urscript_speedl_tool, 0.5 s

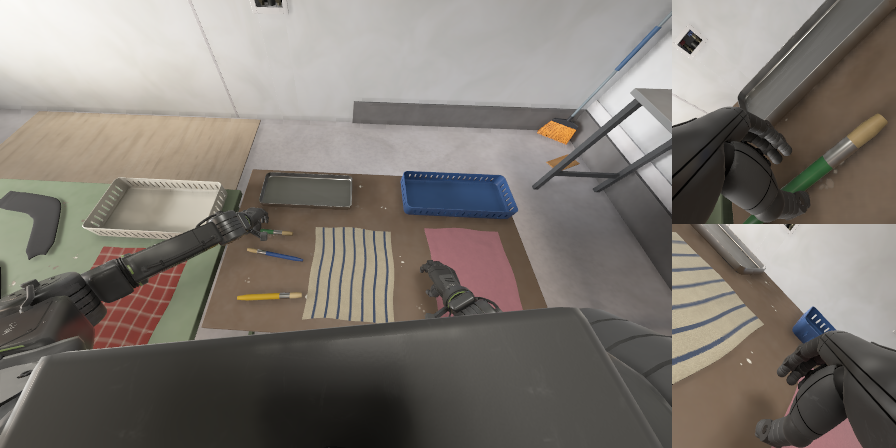R 252 621 173, -2 98 17, -7 -18 98, 45, tips 12 10 104, 18 68 106, 3 68 105, -10 69 102, -23 70 91. L -243 655 362, 0 100 2, -11 2 -99, 37, tips 12 -14 104, 18 -64 105, 3 -64 105, -10 -65 102, -23 -67 91. Base. Head -5 60. Camera 692, 0 87 50, 100 0 0

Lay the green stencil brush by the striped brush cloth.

speedl(in_tool([0.000, 0.000, 0.000, 0.00, 0.00, 0.00]), a=5) # right
rq_move(112) # right
set_thumb([0.000, 0.000, 0.000]) # right
set_index([0.000, 0.000, 0.000]) # right
set_middle([0.000, 0.000, 0.000]) # right
set_ring([0.000, 0.000, 0.000]) # right
set_little([0.000, 0.000, 0.000]) # right
speedl(in_tool([0.000, 0.001, 0.042, 0.00, 0.00, 0.00]), a=5) # left
rq_move(168) # left
set_thumb([0.000, -0.009, 0.000]) # left
set_index([0.000, 0.012, 0.000]) # left
set_middle([0.000, 0.009, 0.000]) # left
set_ring([0.000, 0.013, 0.000]) # left
set_little([0.000, 0.014, 0.000]) # left
set_base([0.000, 0.000, 0.000])
set_head([0.00, 0.00])
